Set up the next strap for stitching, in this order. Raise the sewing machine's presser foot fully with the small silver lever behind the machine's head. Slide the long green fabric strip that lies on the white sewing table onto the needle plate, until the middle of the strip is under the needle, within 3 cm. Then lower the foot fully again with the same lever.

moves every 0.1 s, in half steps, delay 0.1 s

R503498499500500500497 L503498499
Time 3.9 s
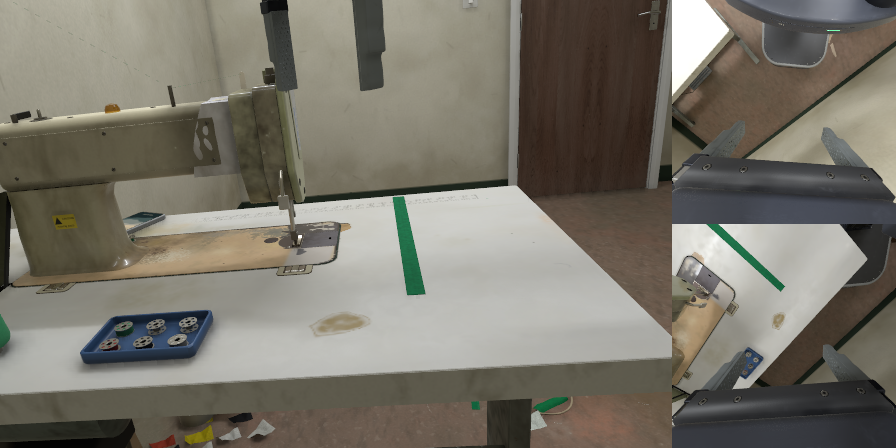C520 R496511369500600500567500426110e572433375 L569510279500600500567500426110e644431267

R504502506501504503500
R503510517504510506490
R503518535506516510500
R505528549509524513493
R505534560510530516500
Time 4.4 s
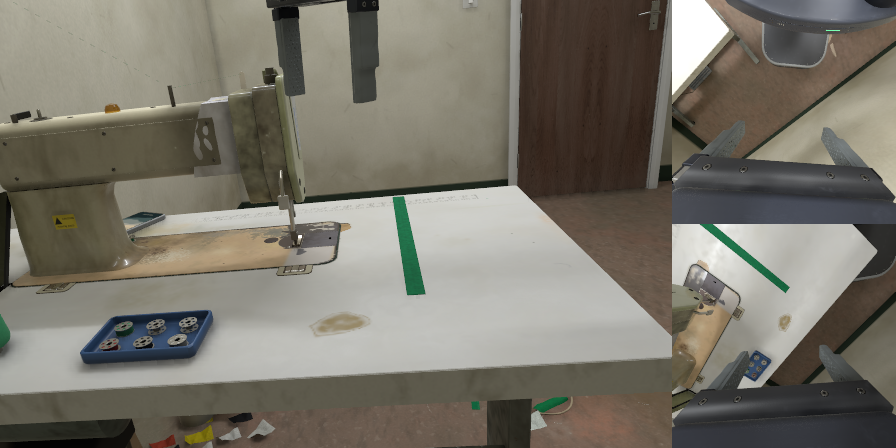C520 R496515375495600504558507419093e574432376 L569510279500600500567500426110e644431267

R506538567511532519492
R505540569510530520500
R505540569510530520494
R504542575511532523500
R502542574510530525493
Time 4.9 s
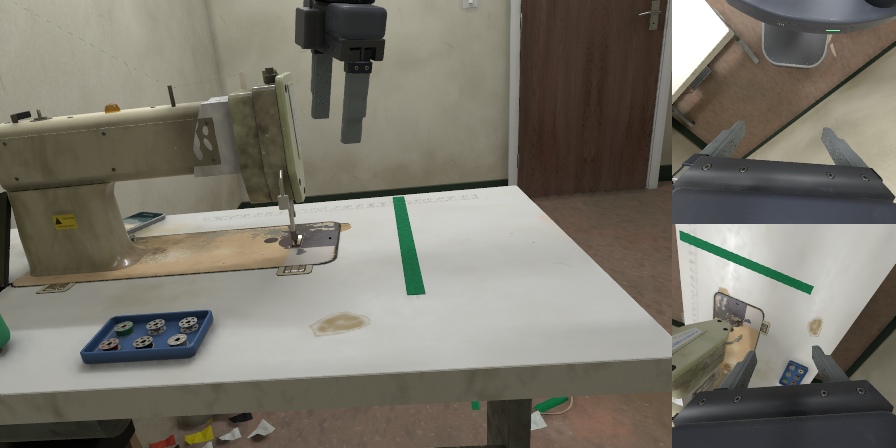C520 R496525391482597516533521408079e577431378 L569510279500600500567500426110e644431267

R502544574509526527500
R500546575509526528496
R498546570508522530500
R498544565506516534500
R500540555505510536500
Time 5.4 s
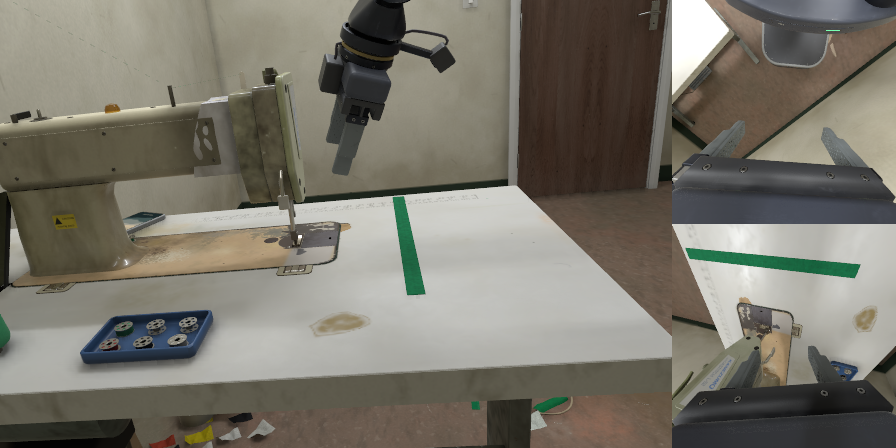C520 R496539412461587530503533406068e573433377 L569510279500600500567500426110e644431267

R501534549502508538500
R501524536497502539500
R504514529493498539500
R505502518487496536500
R503492508482494533500 L504500502
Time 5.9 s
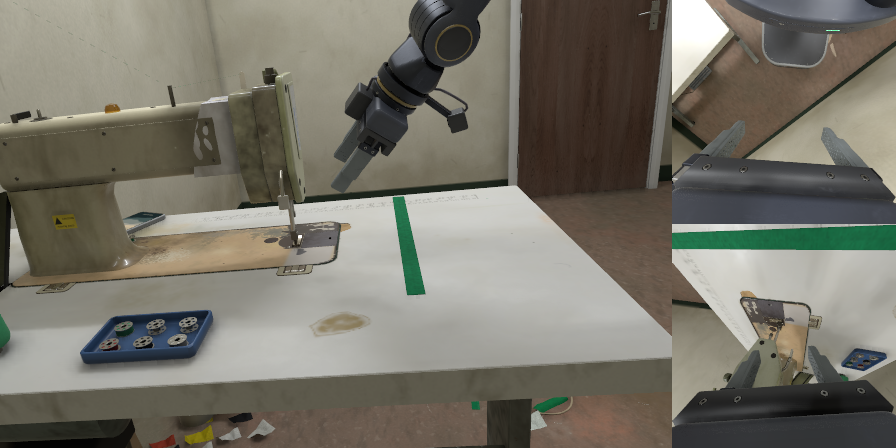C520 R496545421436572527491528404068e564436376 L569510279500600500567500426110e644431267

R499482493478492527500
R499476479474492521500
R499476475474492517500 L503498499
R499478475477494511500
R499482479483496507500
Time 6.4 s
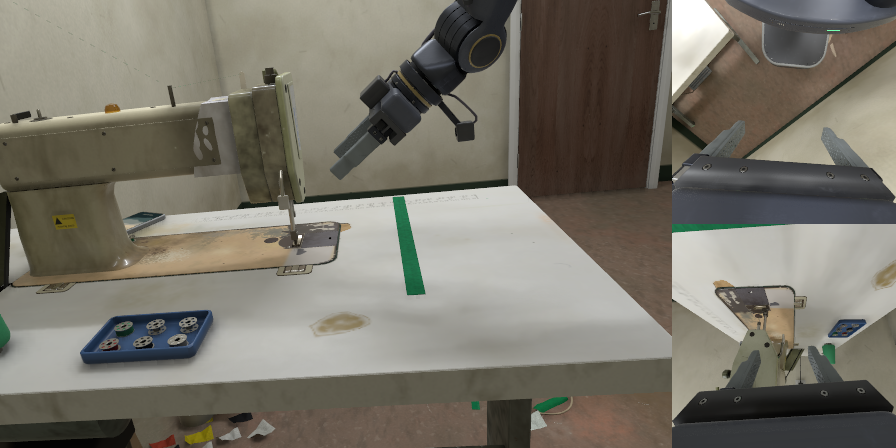C520 R495540417423563508493505400068e567436381 L569510279500600500567500426110e644431267

R500486487489496504500
R501492494495498502500
hold
hold
R503498499
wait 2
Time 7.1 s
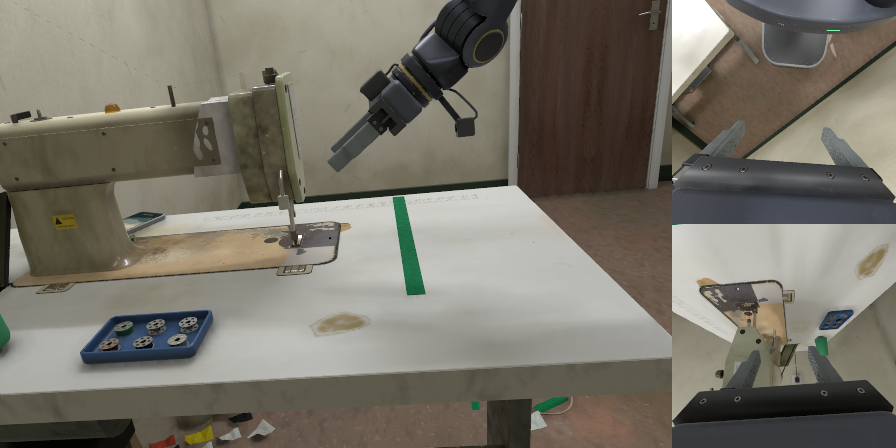C520 R495538415421562504495500400068e568436381 L569510279500600500567500426110e644431267

R505496498
hold
hold
hold
R491512500
R478528500
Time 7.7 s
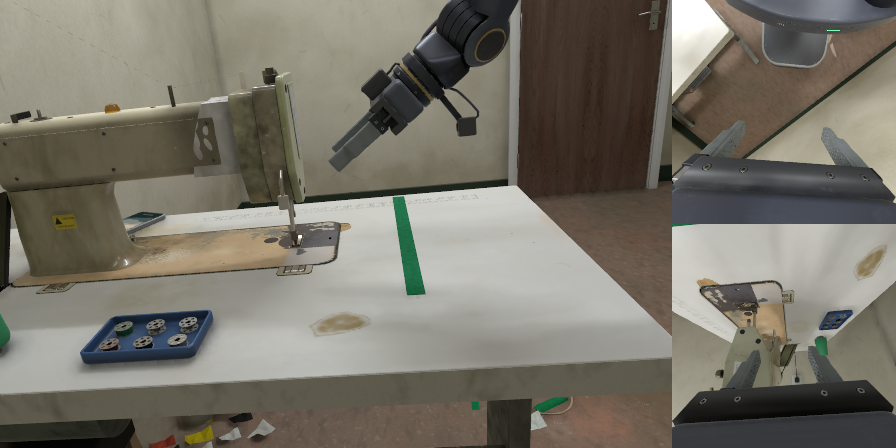C520 R495538415421562504495500400068e567436381 L569510279500600500567500426110e644431267

R464548501
R455558501499500502500
R451562501
R451556501
R455542501
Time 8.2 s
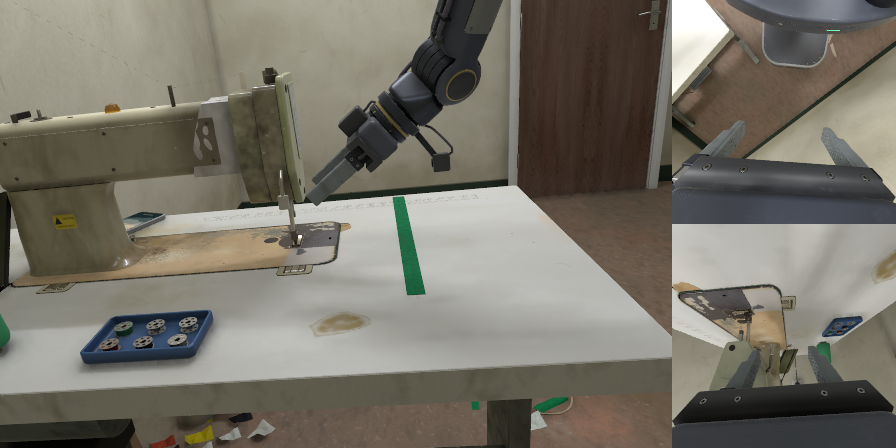C520 R485551415421561504495500400068e552446382 L569510279500600500567500426110e644431267

R461526499
R470512493500500500500
R482500482
R492486474
R498476468
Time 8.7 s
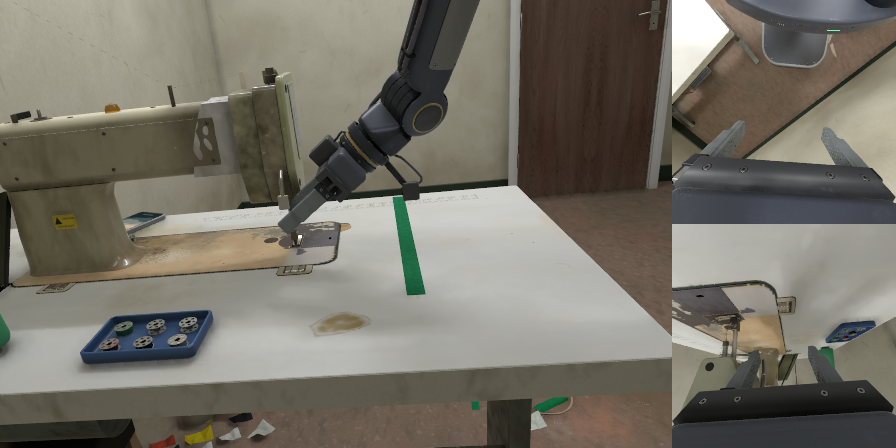C520 R476558413421561504495500400068e544453381 L569510279500600500567500426110e644431267

R500468467
R499462469
R500456478
R500454487
R501462494
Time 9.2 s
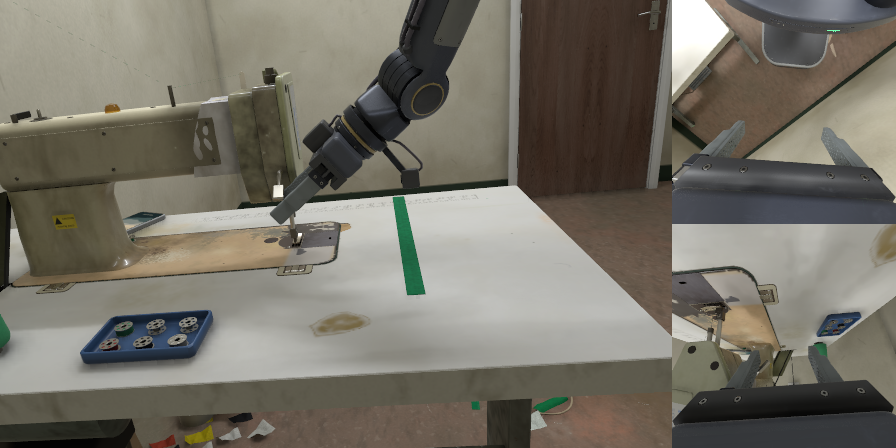C520 R475549406422562504494500400068e552445378 L569510279500600500567500426110e644431267

R501470498
R500482500
hold
hold
R519504502
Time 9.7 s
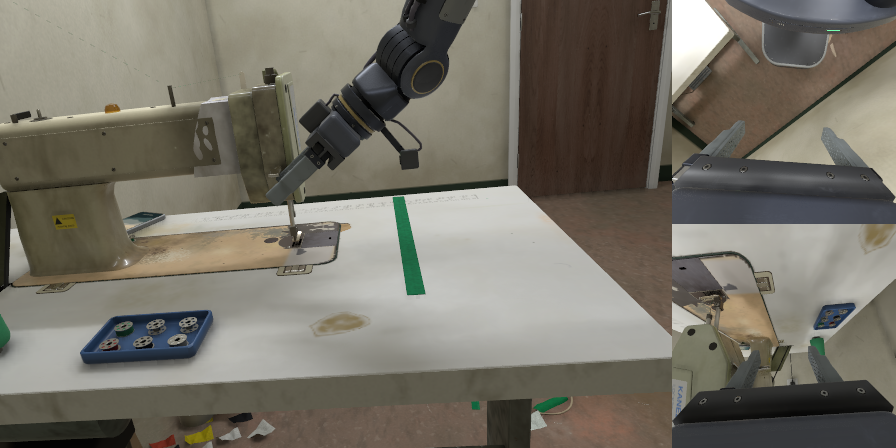C520 R475545406421562504495500400068e555442378 L569510279500600500567500426110e644431267

R539512506
R565526518
R577534528
R584538547e478524518
R584538560
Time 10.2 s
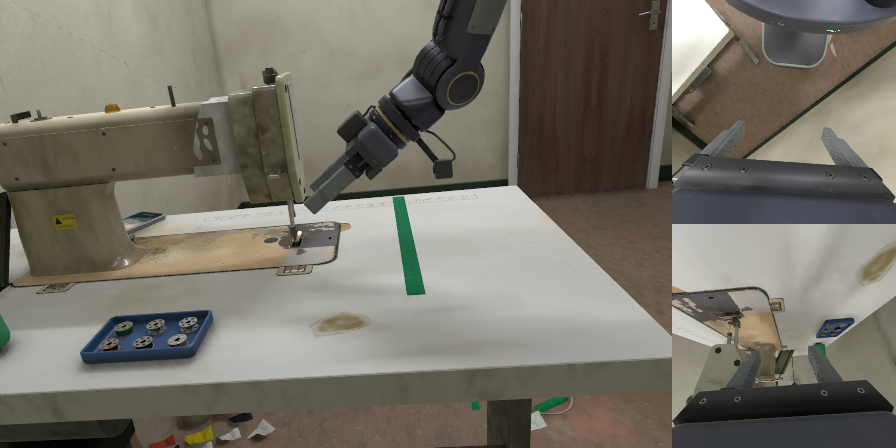C520 R488551410421561504495500400068e555443380 L569510279500600500567500426110e644431267

R582540566
R582540566500502500500
R579538562
R574536559
R563530550
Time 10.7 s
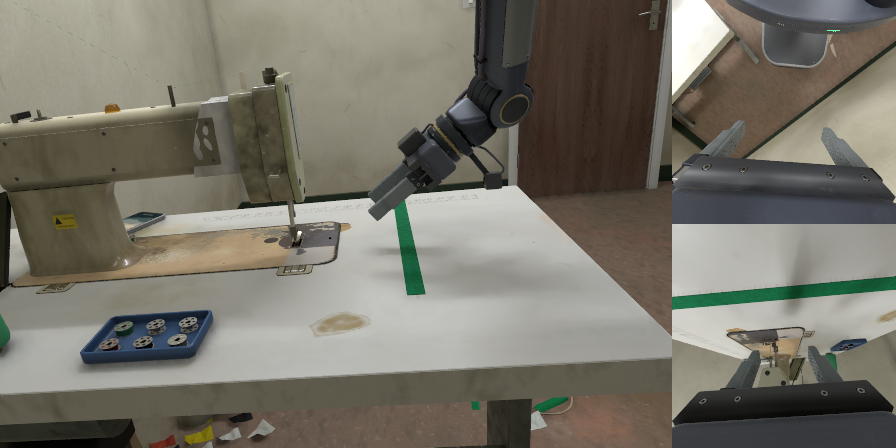C520 R510562428421561504494500400068e547456392 L569510279500600500567500426110e644431267

R552524540
R534514527
R523508517
R512502508
R505500503
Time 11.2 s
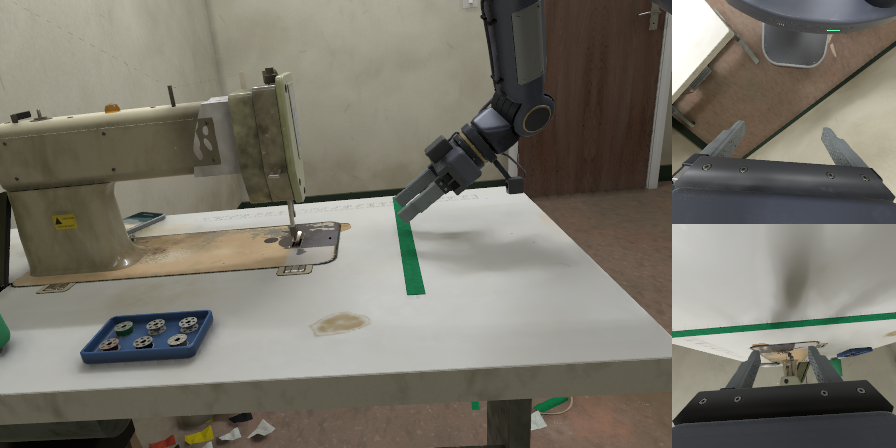C520 R518566435421561504494500400068e546462399 L569510279500600500567500426110e644431267

hold
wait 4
R500498500
hold
hold
hold
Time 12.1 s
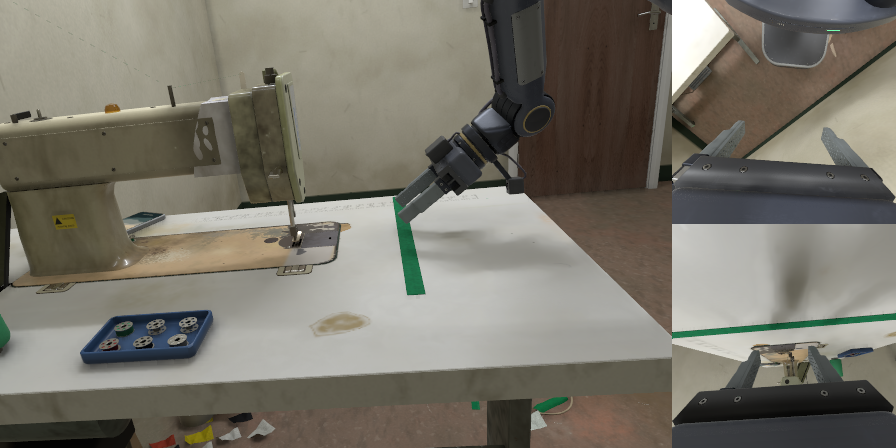C520 R518566435421561505494500400068e546462399 L569510279500600500567500426110e644431267

R501514498500502500500
R502530496
R502536496500502500500
R501530498
R501520498
R503512499
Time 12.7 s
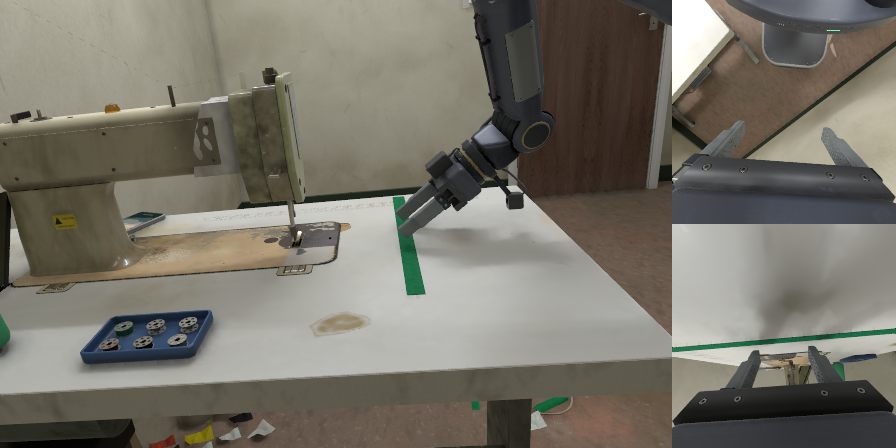C520 R518573434421561506493500400068e542469401 L569510279500600500567500426110e644431267

hold
R502502501
hold
hold
R497500501501500498490
R491500500501500498490
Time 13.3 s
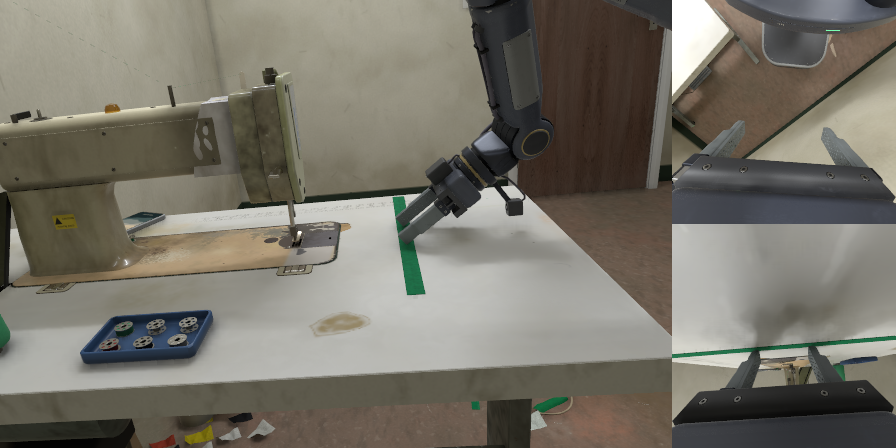C520 R518574435421561506493500400068e542470401 L569510279500600500567500426110e644431267

R487500500501500498490
R487500500500500500490
R487500500500500500490
R488500501500500500490
R487500500500500500490
